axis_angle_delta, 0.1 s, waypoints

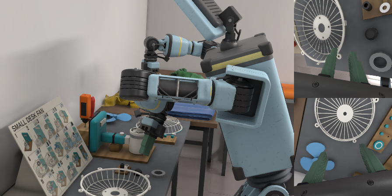R 471 -469 230, 0 0 -100, -59 80 0, 64. L 364 150 113, 22 46 -86, -37 -77 -51, 24. Base. Camera 86 1653 734, 18 -95 -26, -98 -19 5

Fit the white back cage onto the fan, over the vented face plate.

right position: 0.0 0.1 0.1
left position: 0.6 1.2 -1.9
base: 0.0 0.0 0.0
